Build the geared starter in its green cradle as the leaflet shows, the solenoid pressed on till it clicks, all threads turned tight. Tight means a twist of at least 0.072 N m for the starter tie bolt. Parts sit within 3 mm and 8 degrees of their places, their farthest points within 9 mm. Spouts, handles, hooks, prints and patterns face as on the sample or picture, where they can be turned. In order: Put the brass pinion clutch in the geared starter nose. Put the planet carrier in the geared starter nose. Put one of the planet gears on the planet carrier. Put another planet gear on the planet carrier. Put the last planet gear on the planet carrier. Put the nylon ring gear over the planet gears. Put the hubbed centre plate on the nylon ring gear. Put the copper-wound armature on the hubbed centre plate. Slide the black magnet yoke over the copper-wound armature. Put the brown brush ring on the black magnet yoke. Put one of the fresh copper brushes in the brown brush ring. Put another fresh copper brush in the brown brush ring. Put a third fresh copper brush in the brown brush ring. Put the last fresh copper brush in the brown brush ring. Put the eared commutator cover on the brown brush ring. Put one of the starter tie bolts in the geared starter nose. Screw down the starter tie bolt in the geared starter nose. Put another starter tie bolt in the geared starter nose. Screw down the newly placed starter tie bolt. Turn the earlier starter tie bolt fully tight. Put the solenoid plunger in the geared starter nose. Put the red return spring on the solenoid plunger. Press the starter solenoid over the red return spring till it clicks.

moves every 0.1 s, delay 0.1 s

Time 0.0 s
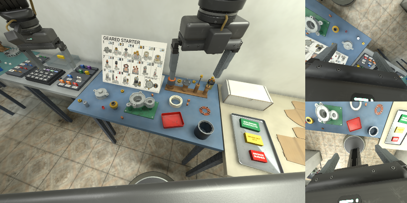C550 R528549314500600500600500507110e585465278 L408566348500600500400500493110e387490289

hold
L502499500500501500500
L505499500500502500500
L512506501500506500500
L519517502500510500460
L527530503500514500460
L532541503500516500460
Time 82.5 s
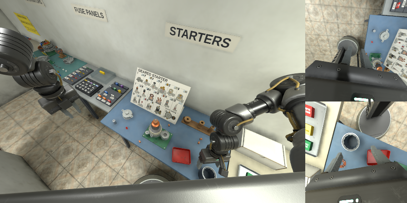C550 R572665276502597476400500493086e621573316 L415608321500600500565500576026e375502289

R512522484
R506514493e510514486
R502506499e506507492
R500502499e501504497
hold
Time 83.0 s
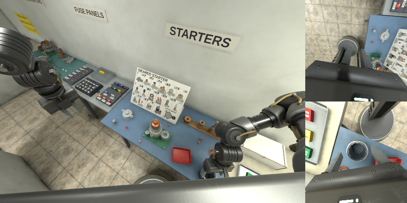C550 R575671271502597476400500493086e626580310 L415607321500600500565500576026e375502289

hold
hold
R499504501
R498509502499501500500
R498517501
R499521501
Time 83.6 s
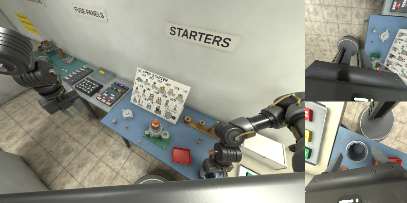C550 R575674272502597475400500494086e626582309 L415607321500600500565500576026e375502289

R500518500
R500512500
R500506499
R500503500
hold
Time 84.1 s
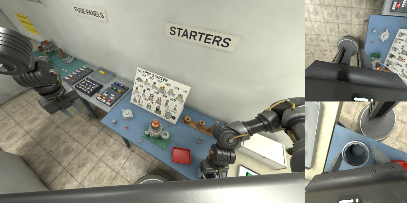C550 R574681272502597475400500494086e625585308 L415607321500600500565500576026e375502289

hold
hold
R500500500500500500479
hold
hold
hold
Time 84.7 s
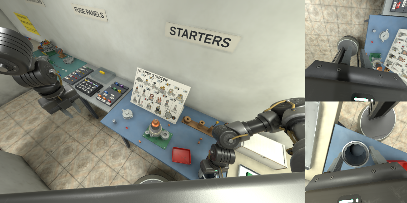C550 R575681272502597475400500494072e625585307 L415607321500600500565500576026e375502289

hold
R500500499500500500492
R500496500
R499490501
R493481506
R483472514
R473465524
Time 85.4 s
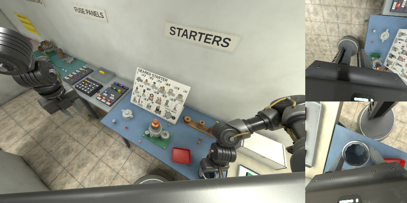C550 R571675274501597475400500494072e622582312 L415607321500600500565500576026e374502289

R466463530
R463465533e462470535
R462468534e463468531
R462468535e464468526
R462468534e467467522
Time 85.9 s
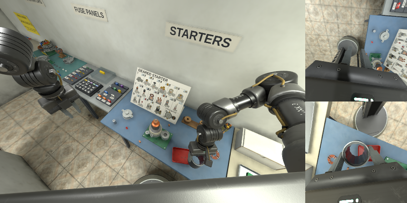C550 R554658290502597475400500494072e605568327 L415607321500600500565500576026e375502289

R462468534e467469518
R462469534e469469515
R462469534e468470513
R461469534e469470511
R461468535e469468509 L500500499
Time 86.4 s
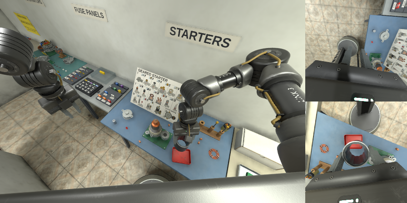C550 R535643307502597475400500494072e588553335 L415608321500600500565500576026e375502289

R462469534e466462506
R462469534e466463504
R461470535e465469502
R461473535e465479501
R462478535e462482499
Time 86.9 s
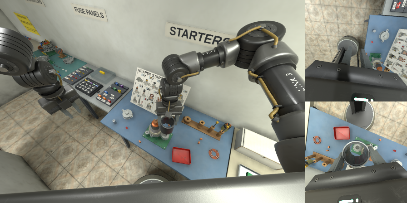C550 R515628325502597475400500494072e571537337 L415607321500600500565500576026e375502289

R468488529
R477502521
R487517511
R496529504
R500531501
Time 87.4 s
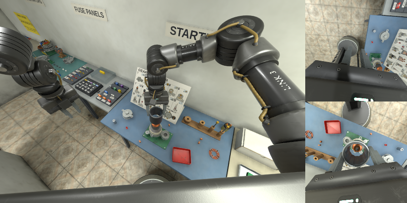C550 R505632334502597475400500494072e558539337 L415607321500600500565500576026e375502289

R501524500
R500514499
R500505499
hold
hold
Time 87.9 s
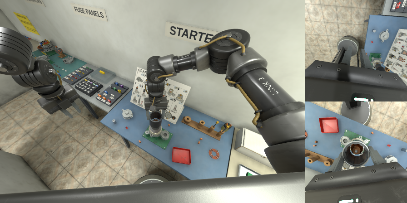C550 R505639334501597475400500494072e557544337 L415607321500600500565500576026e375502289

hold
hold
hold
R501501500
R501504499
R501509499
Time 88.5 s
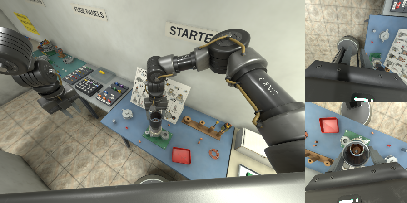C550 R505640334502597475400500494072e557545337 L415607321500600500565500576026e375502289

R501513500
R501515500
R500516500
R500516500
R500516499
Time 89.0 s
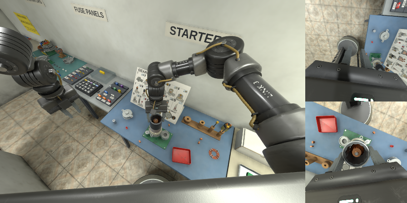C550 R505647334501597475400500494072e556551337 L415607321500600500565500576026e375502289

R500515499
R500514500
R500511500
R500506500
R500502499
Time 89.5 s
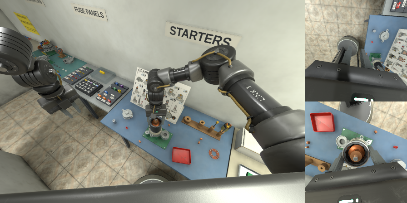C550 R505655334501597475400500494072e555556337 L415607321500600500565500576026e375502289

R500501499
hold
hold
R500501500500500500510
R500501500500500500506
hold
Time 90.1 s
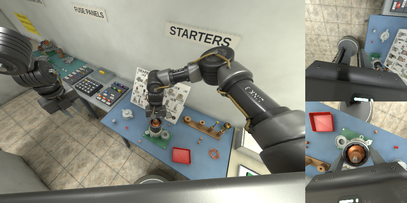C550 R505656334502597475400500494076e555557337 L415607321500600500565500576026e375502289

hold
R501497500
R501491500
R501479499
R502465499
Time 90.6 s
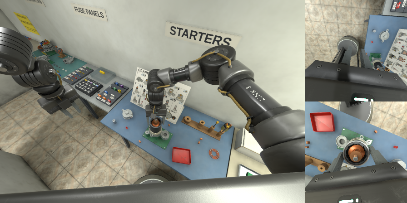C550 R505652334502597475400500494078e556554337 L415607321500600500565500576026e375502289

R508460497501498500500
R519465493501496500500e522468501
R532478488502494500497e532478500
R544494485503493500500e540489499
R551509483503492501500e544501497
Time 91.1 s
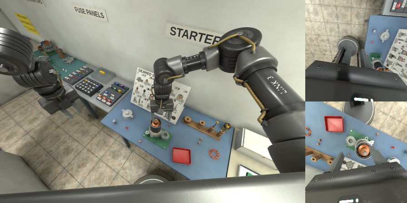C550 R517639330503598479401500487075e569543338 L415607321500600500565500576026e375502289

R552518483503492501500
R551525482503492501500
R548526482504492501500
R548527482504492500500
R548527483504492500500
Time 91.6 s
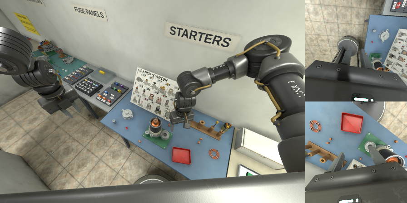C550 R542650321504599486404500473075e591549334 L415607321500600500565500576026e375502289

R548527483503492501500
R549527483503491501500
R549527483503491501500e550525475
R548527483504492502500e551525469
R548527482504492502500e555527461
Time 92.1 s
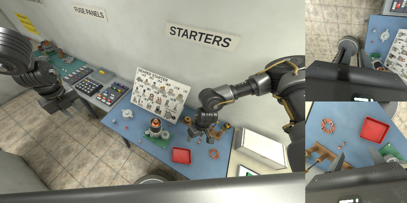C550 R566665313503600492409500459075e614561323 L415607321500600500565500576026e375502289

R548527482504492502500e553526455
R548528483503492501500
R547529484503492502500
R543530485503493502500e539514451
R539530486503493502500e532515453
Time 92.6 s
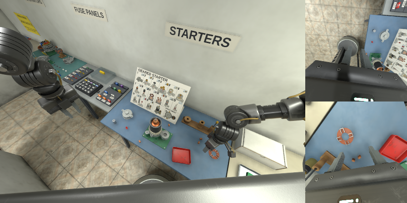C550 R590679305501600498415499447075e638571301 L415607321500600500565500576026e375502289

R529527490503495501500
R516521494
R506513498501499500500
hold
hold
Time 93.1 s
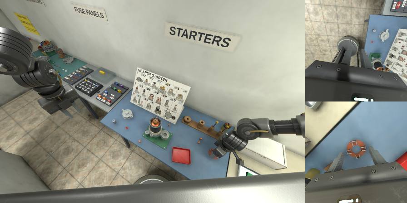C550 R598688302500600500418500443075e643575292 L415607321500600500565500576026e375502289

hold
hold
R500504500
R499508501
R499509501
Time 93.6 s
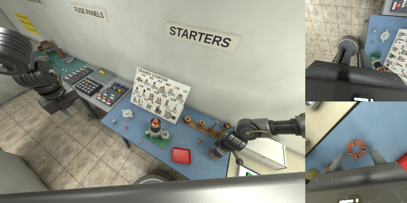C550 R598690302500600500418500443075e642576293 L415607321500600500565500576026e375502289

R499506501
R499504500
hold
R500501499
hold
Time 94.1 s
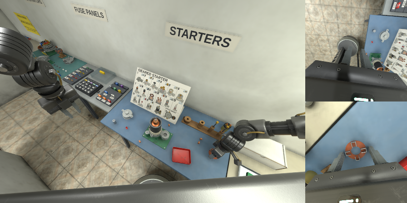C550 R598692302500600500418500443075e641577293 L415607321500600500565500576026e375502289

R501500500500500500483
hold
R500500500
hold
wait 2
R499497500
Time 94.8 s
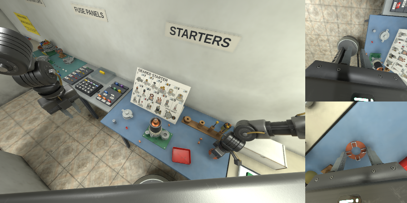C550 R598692302500600500418500443062e642577293 L415607321500600500565500576026e375502289

R498491501
R491482504500499500500
R479473508500497500500
R466468511500495500500
R458466515499494500500e475489537
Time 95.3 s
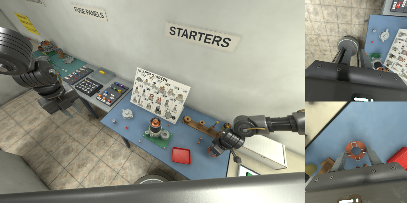C550 R590682305500600501420500440062e639574298 L415607321500600500565500576026e374502289

R453467517499494500500e466488544
R451468518499494500500
R451469517500493499500
R451470517500493499500
R451470517500493500500
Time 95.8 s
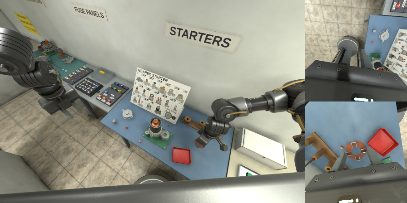C550 R566666313500600500427500431062e620568319 L415607321500600500565500576026e375502289

R451470518500494500500
R451470517500494500500e451476530
R451470517500494500500
R451470517500493500500
R450470517500493500500e449467518 Le501500500
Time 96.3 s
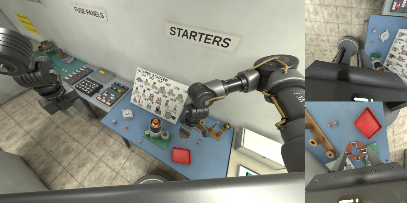C550 R542651322500600500435500424062e595557333 L415608321500600500565500576026e375502289

R450470518500493500500e450464515
R450471518500494500500e451467510
R450474517500494501500
R449479518500493501500
R454490517500493500500
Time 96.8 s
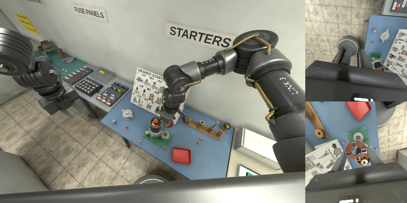C550 R516637331500600500445500417062e571543337 L415607321500600500565500576026e375502289

R462506513500495500500
R476516508501497500500
R489518504
R498514502
R501507500500500501500
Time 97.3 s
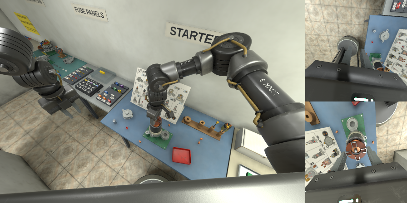C550 R505643335500600500449500414062e560548337 L415608321500600500565500576026e375502289

hold
hold
hold
R499502500
R500505500
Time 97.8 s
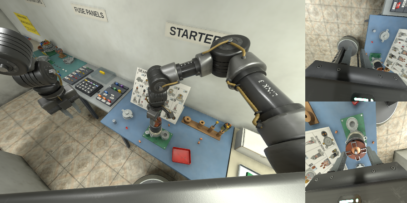C550 R505644335500600500449500414062e560548338 L415607321500600500565500576026e375502289

R500508500
R500509500
R500510499
R500510499
R500508500
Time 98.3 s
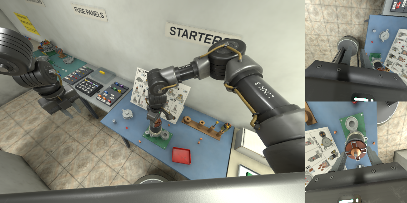C550 R505648335500600500449500414062e559552338 L415607321500600500565500576026e375502289

R500505500
R501503500
R500503499
hold
hold
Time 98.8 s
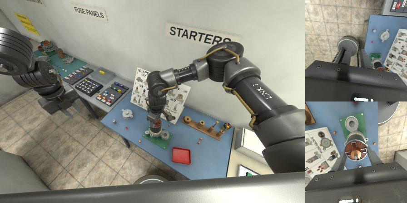C550 R505650335500600500449500414062e559553338 L415607321500600500565500576026e375502289

R500500500
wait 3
R500500500500500500510
R500500500500500500507
hold
hold
R500497500
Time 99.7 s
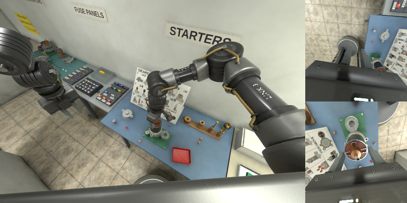C550 R505650335500600500449500414072e559553337 L415607321500600500565500576026e375502289

R500492499
R501483499
R502473500
R507471500500499500500
R519481497499497500500
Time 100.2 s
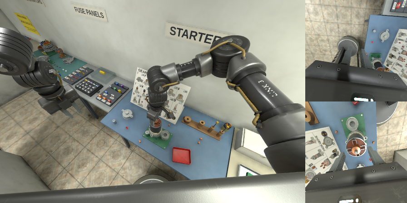C550 R506641335499600500449500414069e561546338 L415607321500600500565500576026e375502289

R533496495499494499460
R546511494500492500460
R552522494500491500466
R554528493500491500500
R553530492500491500500
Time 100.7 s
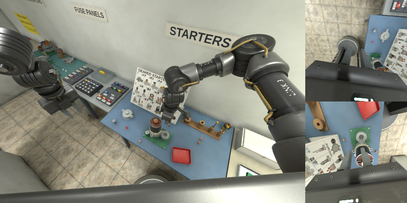C550 R527646332500600500461500408029e581549336 L415607321500600500565500576026e375502289

R552530493500491500500e545516489
R551531493500491500500
R552531493500491500500
R552531493500492500500
R553531493500492500500
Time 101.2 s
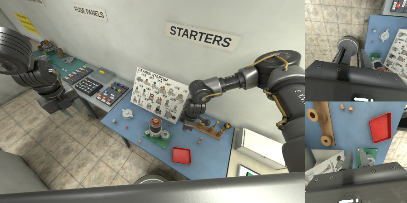C550 R553661329500600500476500403020e605558329 L415607321500600500565500576026e375502289

R552531493500491500500
R550532493500491500500
R547533494500492500500e539522469
R543534494500493500500
R534531495501494500500
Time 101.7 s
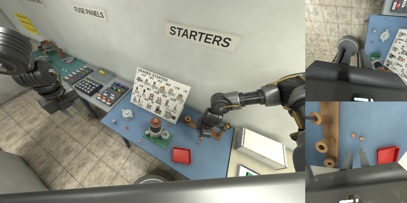C550 R578678325500600499490499401020e624569315 L415607321500600500565500576026e375502289

R521525497
R509516499
R502507500500499500500
hold
hold
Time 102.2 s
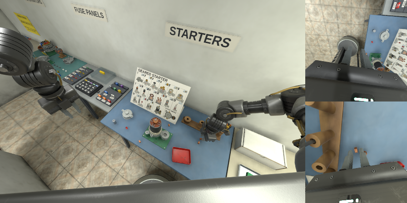C550 R584686325500600500494500400020e627573312 L415607321500600500565500576026e375502289

hold
R500503500500501500500
R499506501500502500500
R499510501
R499512501
